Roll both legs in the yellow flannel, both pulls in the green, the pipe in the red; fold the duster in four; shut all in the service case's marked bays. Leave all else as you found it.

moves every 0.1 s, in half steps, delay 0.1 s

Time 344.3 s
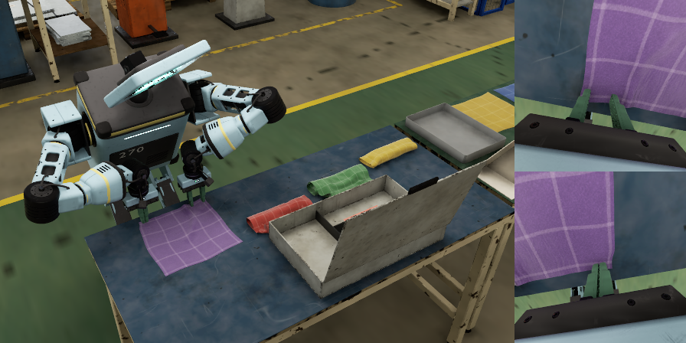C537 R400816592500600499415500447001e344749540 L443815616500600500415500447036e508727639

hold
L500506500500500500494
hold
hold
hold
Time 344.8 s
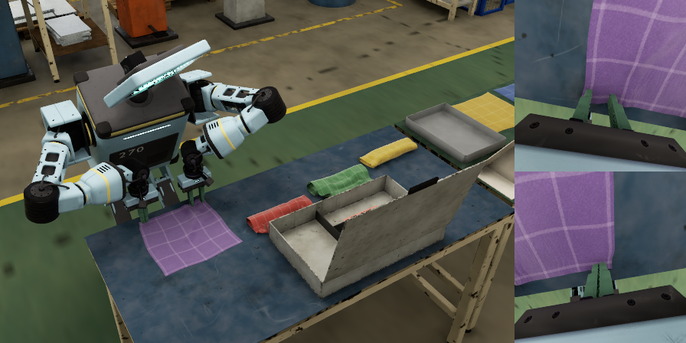C537 R400816592500600499415500447001e344749540 L443815616500600499415500447030e509727639

L500506500502500501496
hold
hold
L498506499
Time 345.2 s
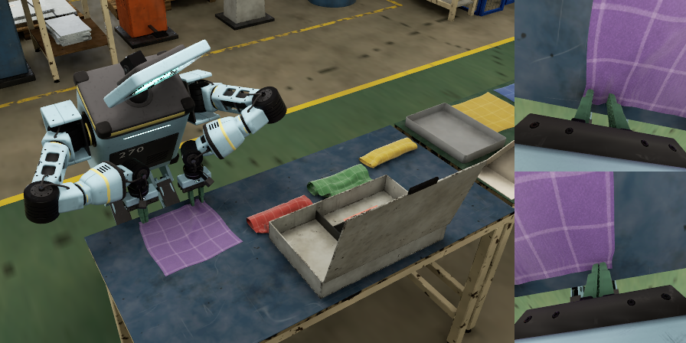C537 R400816592500600499415500447001e344749540 L443815616500600500415500447026e509728639

L498506499500500500495
hold
hold
hold
L500506500500500500496
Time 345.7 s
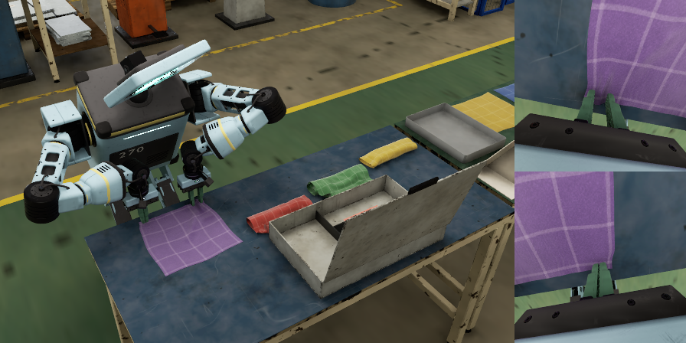C537 R400816592500600499415500447001e344749540 L443815616500600500415500447021e509728639

L498506499
hold
hold
L500506500500500500495
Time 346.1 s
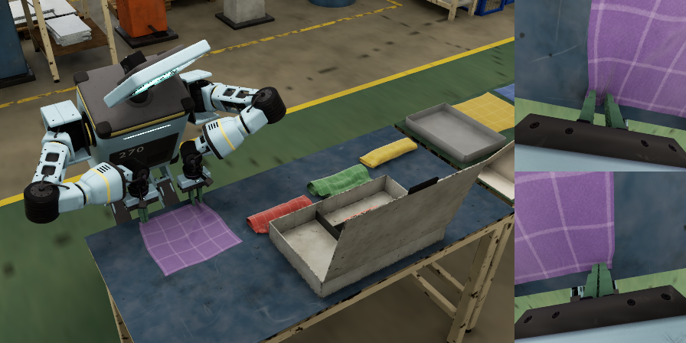C537 R400816592500600499415500447001e344749540 L443815616500600500415500447017e508728639

L498506499
hold
hold
L500506500502500501497
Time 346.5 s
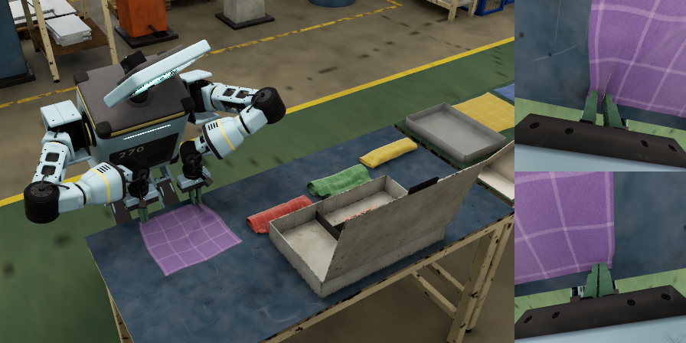C537 R400816592500600499415500447001e344749540 L443815616500600500415500447012e508728638

hold
L500506500
hold
L498506499500500500497
hold
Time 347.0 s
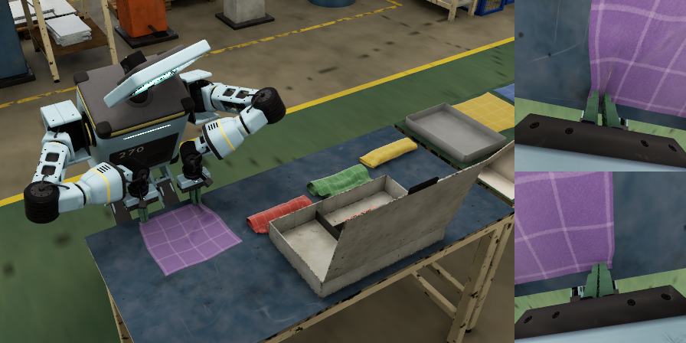C537 R400816592500600499415500447001e344749540 L443815615500600500415500448003e508728638

L498506499500500500504
hold
L500506500500500500495
hold
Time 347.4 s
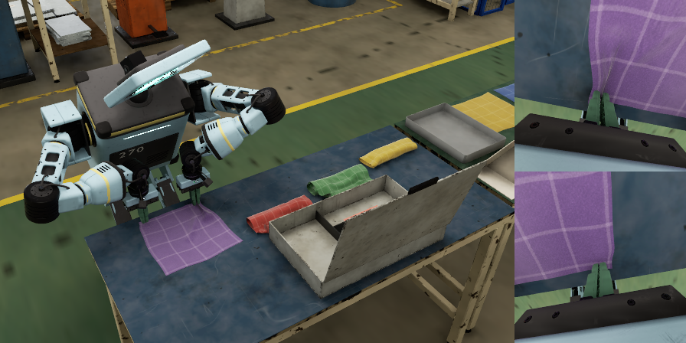C537 R400816592500600499415500447001e344749540 L442815615500600500415500447004e508728638

hold
hold
L500506500
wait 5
R501500498502500501500 L501502498
R502494496 L502496496502500501500
R504484491502500501500 L503488493
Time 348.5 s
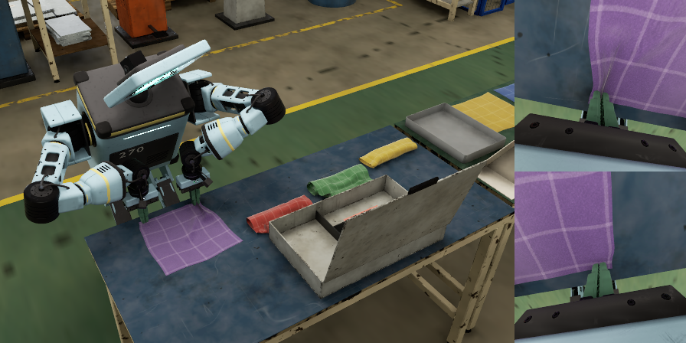C537 R400815592500600500415500447001e343749540 L442815615500600500415500447003e508728638

R508476488504500502500 L507480490504500502500
R508472486504500502500 L508474488
R509470484504500502500 L508472486504500502500
R510468483505500504500 L509472484505500502500
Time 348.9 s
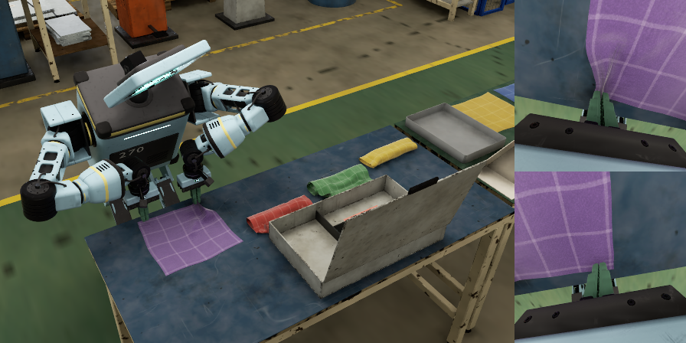C537 R401811589499600502415500447001e342747540 L444811613499600502415500447003e509726640

R513466480505500504500 L511468481507500503500
R516462474507500505500e497476501 L514464478507500503500e503486512
R517460471509500504500e497476501 L516464474507500505500e503486512
R520458470509500504500 L517462472508500506500e502490510
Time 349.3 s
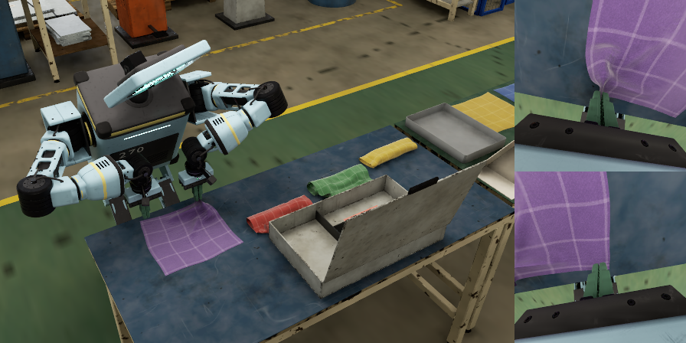C537 R404803585496600506415500447001e341742540 L446804609496600507415500448003e510723642

R521460468508500506500 L517464471508500506500
R520464465508500506500 L518466469511500505500
R522464466508500506500 L519466467511500505500
R523464462510500507500 L520468465510500507500
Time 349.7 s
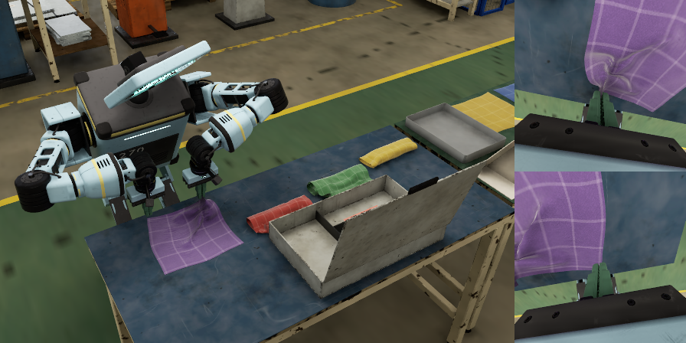C537 R408794578492599513415500447001e341739541 L450796603492599513415500448003e510722644

R524468460510500507500 L520470465510500507500
R524474460510500507500 L520478465511500505500
R524484460510500507500 L521484463511500505500
R524498460510500507500 L523496464508500506500e488506482
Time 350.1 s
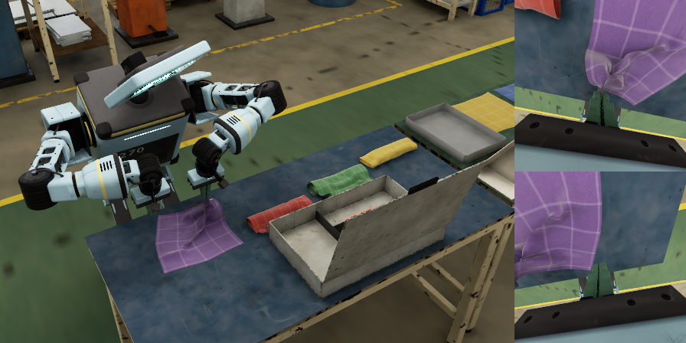C537 R414787569487597521415500447001e345737541 L455789595487597521415500448003e509723642

R524508460508500506500 L523506464508500506500
R523516462508500506500 L522516466509500504500
R523524462508500506500 L520522465509500504500
R523530462508500506500 L520526465508500506500
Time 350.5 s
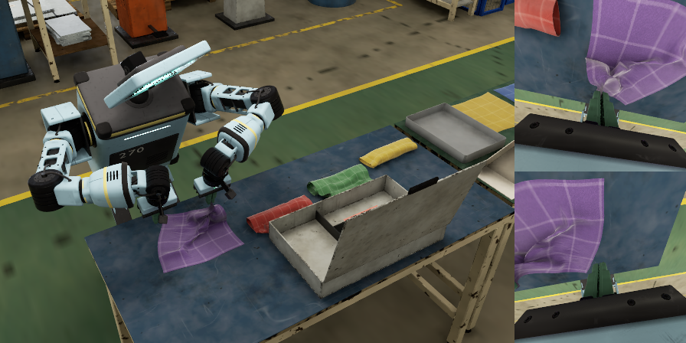C537 R419789560482594529415500447001e353741542 L460791586482594529415500448003e506728635

R524532460507500505500e534516506 L520528465508500506500
R527536459507500503500e540514509 L523532464507500503500
R527540459507500503500 L523538462507500503500
R524544460507500505500 L521540461507500505500
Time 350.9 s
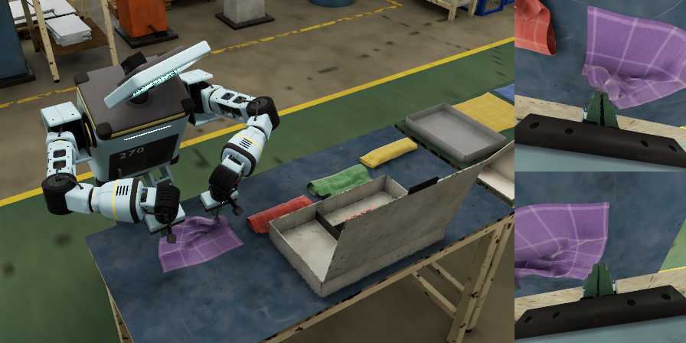C537 R424795552479591535415500447001e359744543 L464796580479591535415500448003e503733631

R521548463507500505500 L519544467507500503500
R520542470505500504500 L517538472505500502500
R516536474503500503500 L512532477505500502500
R513528482504500502500 L510524483
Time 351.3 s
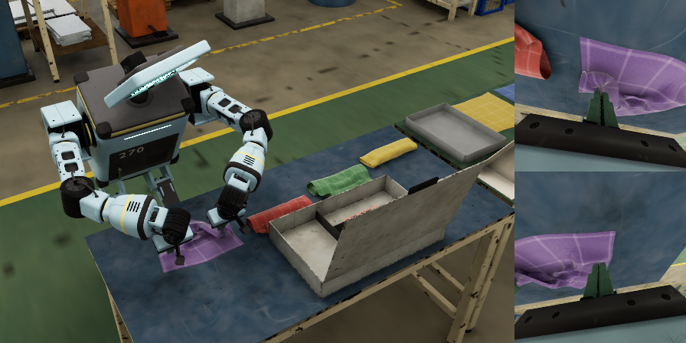C537 R430805543475588540415500447001e372751548 L469806572476588540415500448003e495743623

R508520486 L508518488502500501500
R505510493 L505508493
R502502496 L501502498
R500500500500500500500
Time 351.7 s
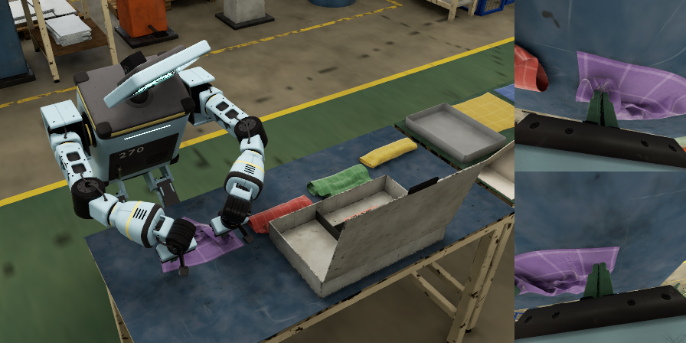C537 R431809541475588541415500447001e375753549 L471809569475587541415500448003e493745621

hold
R500500500
hold
R499496502500500500506
R498490504498500499500
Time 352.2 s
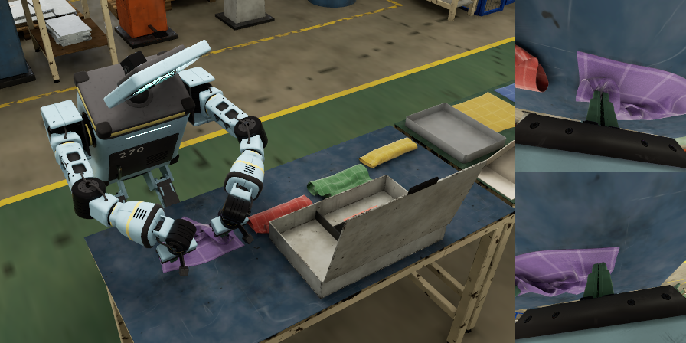C537 R431809541475587541415500447002e375753549 L470809569475588541415500448003e493745621

R497482507495500498506
R493474510493500497500
R492470514493500495505
R493470516493500495500
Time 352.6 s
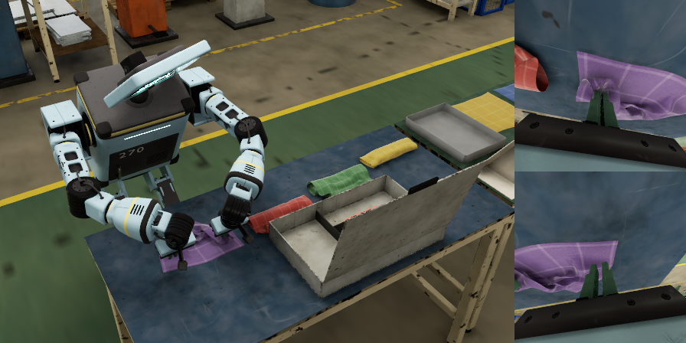C537 R430805542476589538415500447009e371750548 L470809569475588541415500448003e493745621

R490472522492500494506e464472486
R488478527490500493500e460472487
R482480536488500492507e458482486
R480480546488500492500e457484488
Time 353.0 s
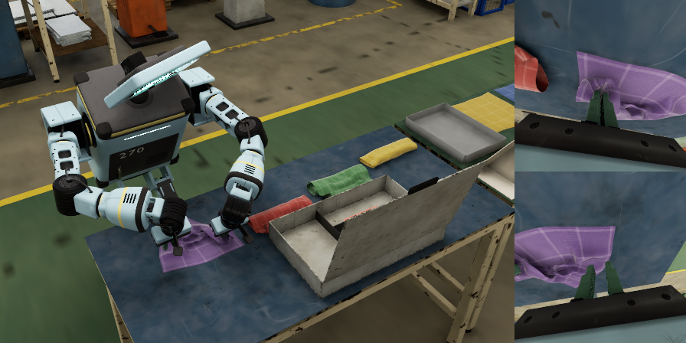C537 R428799548481593531415500447026e361744544 L470809569475588541415500448003e493745621

R479482552486502492506
R477482556486502492500
R477486557486500492500
R477492556487498490500
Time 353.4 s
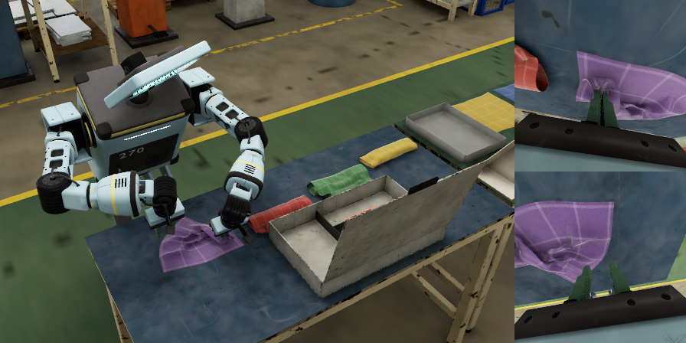C537 R424795558486597522415500448032e354741542 L470809569475588541415500448003e493746621

R478496554489500491500
R477500556490500493500e483484499
R477506556488500492503
R477508557488500492500
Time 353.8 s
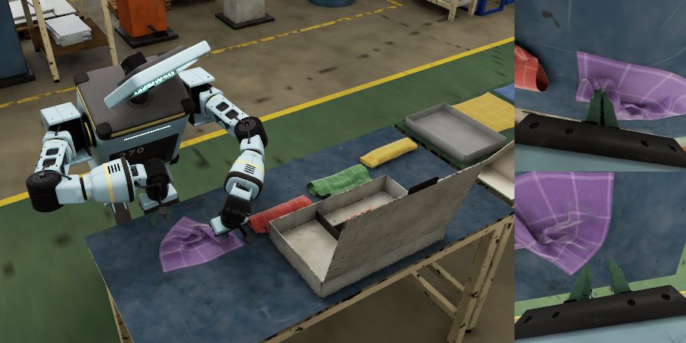C537 R418795572494599511415500448032e348738541 L470809569475588541415500448003e493745621

R477510557490500493500
R479510552490500493500
R484508541491500496500
R489506530495500498500
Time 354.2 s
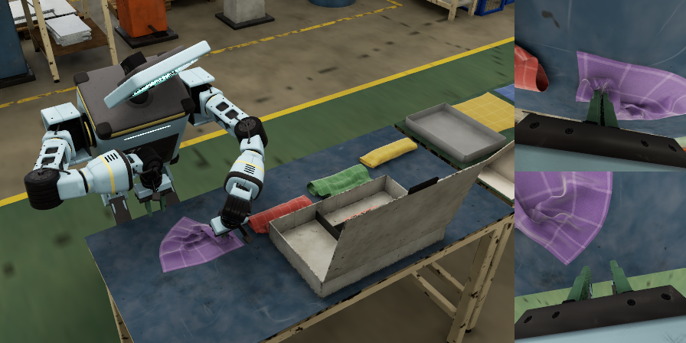C537 R414796583499600503415500448035e348737542 L470809569475588541415500448003e493746621

R495504517
R498502505
hold
hold
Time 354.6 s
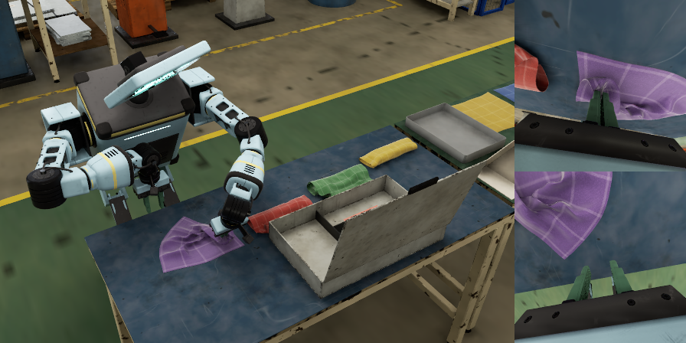C537 R412797587500600500415500448035e350737542 L470809569475588541415500448003e493745621

hold
R502502501500502500500
R506502501500508500500
R513504501500514500500
R516506503500518500500
R519508502500524500500e520498504
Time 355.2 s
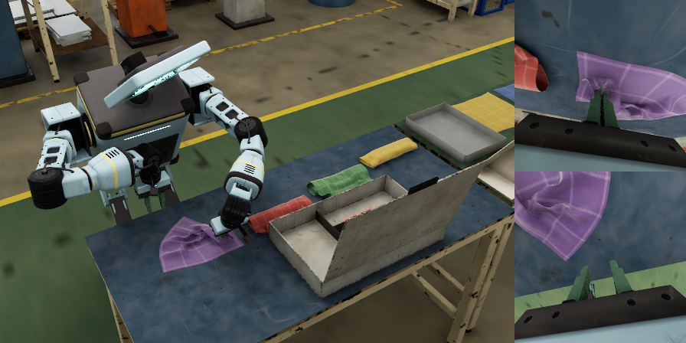C537 R413798587500600500412500453035e351737542 L470809569475588541415500448003e493745621

R523508502500528500500e524494506
R527510503500532500500
R529512504500536500500
R529512504500538500500
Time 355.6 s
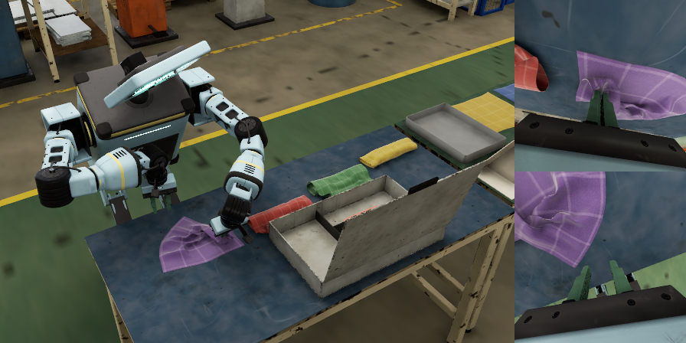C537 R419800588500600500403500475035e358737543 L470809569475588541415500448003e493745621

R530512502500536500500
R531514503500536500500
R531514503500536500500
R529514504500534500500
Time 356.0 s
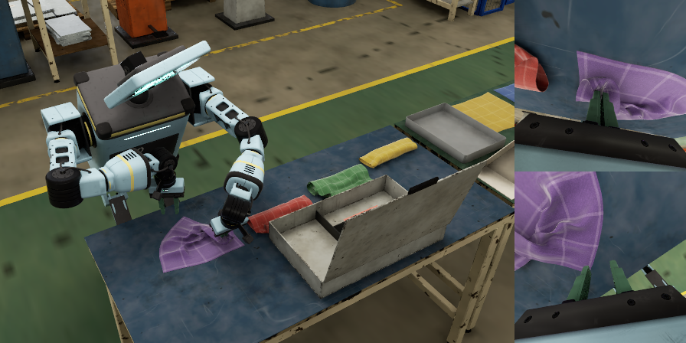C537 R426803588500600500400499504035e364739545 L470809569475588541415500448003e493745621

R527514503500532500500
R523514503498528499500
R521512503498524499500
R519512502501522498500e516500507
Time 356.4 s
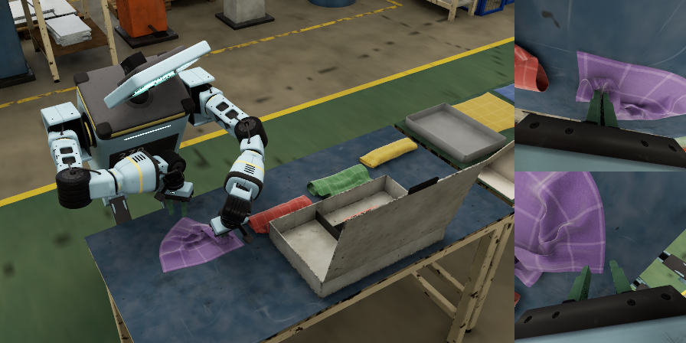C537 R431806589500600500404500527035e369741547 L470809569475588541415500448003e493745621

R518514504501520498500
R518514504500518500500
R515516505500518500500
R514516502500516500500
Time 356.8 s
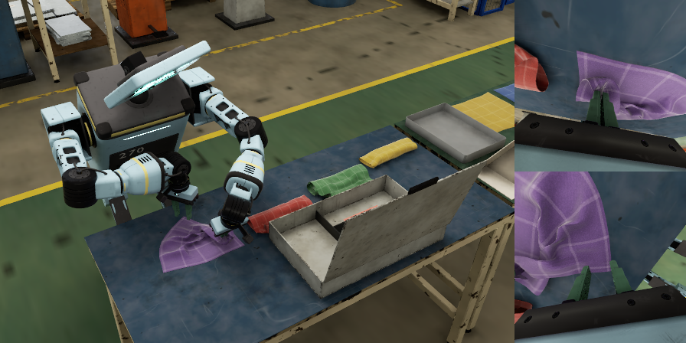C537 R436809590500600500409500541035e372742548 L470809569475588541415500448003e493745621

R512516503500514500500
R510514502500510500500
R506512501500506500500
R504512502
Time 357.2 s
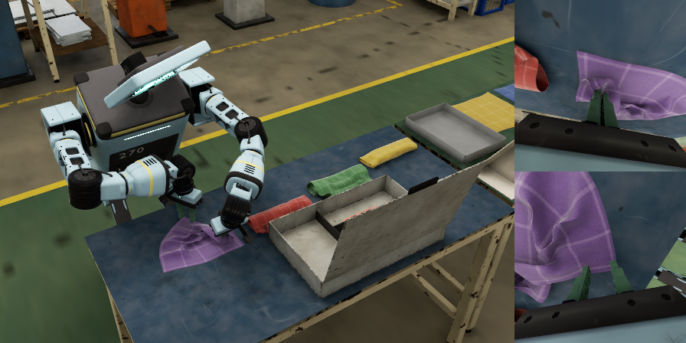C537 R438813590500600500413500549035e374744549 L470809569475588541415500448003e493745621

R502510501
R500508500
R500508500
R500508500
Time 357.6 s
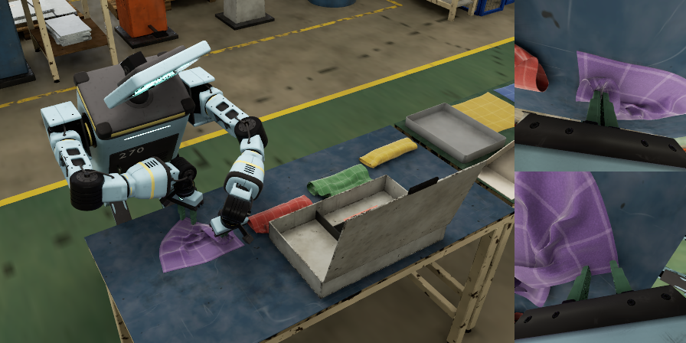C537 R438815590500600500413500550035e375745549 L470809569475588541415500448003e493745621

R500508500
hold
R500504500500500500497
R500506500500500500496
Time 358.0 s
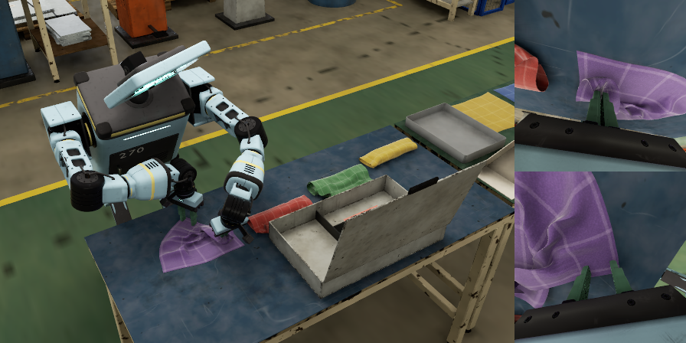C537 R438815590500600500413500550036e375746549 L470809569475588541415500448003e493745621

hold
R498504499500500500503
hold
hold
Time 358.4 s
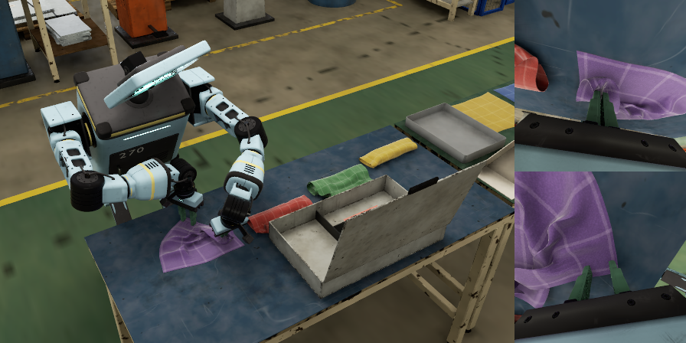C537 R438815590500600500413500550035e375746549 L470809569475588541415500448003e493745621

hold
hold
R500504500500500500495
R501504498500500500490
hold
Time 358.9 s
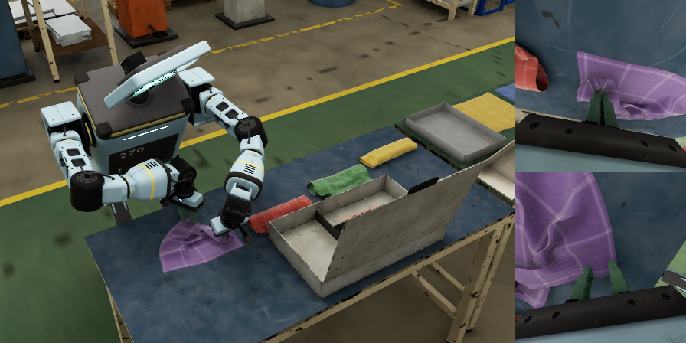C537 R438815590500600500413500550025e375746549 L470809569475588541415500448003e493745621

R503504497500500500497
hold
R501504498500500500495
R501504498
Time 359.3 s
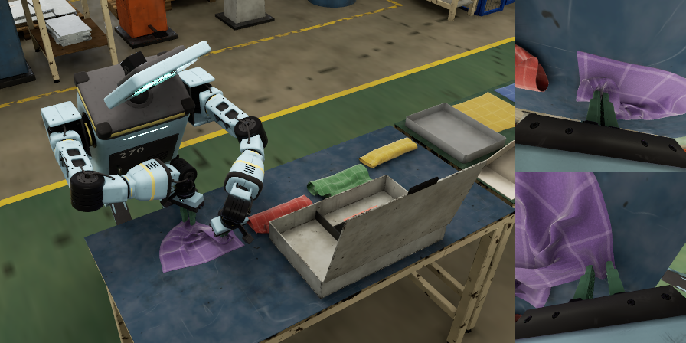C537 R439815590500600500413500550017e375746549 L470809569475588541415500448003e493745621

R503504499500500500495
R503504499
R501504498500500500497
R501504498
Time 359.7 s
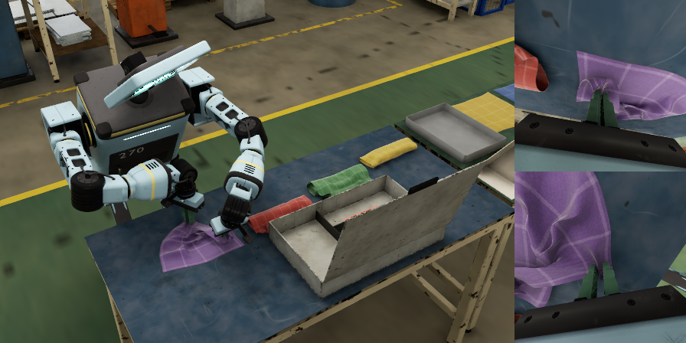C537 R439815590500600500413500550008e375746549 L470809569475588541415500448003e493745621

R503504497500500500497
hold
hold
R501504498
R503506497
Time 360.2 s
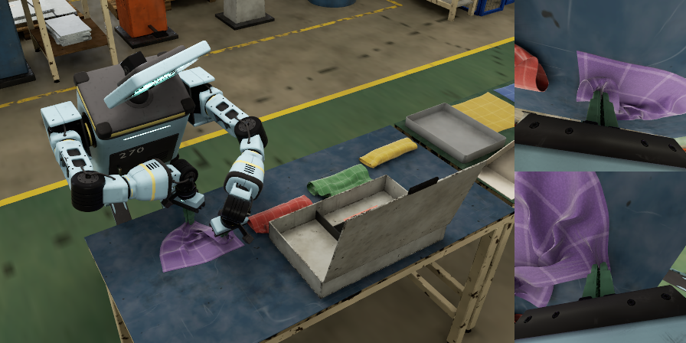C537 R440815590500600500413500550003e375746549 L470809569475588541415500448003e493745621

hold
hold
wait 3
R498498499
R496492498
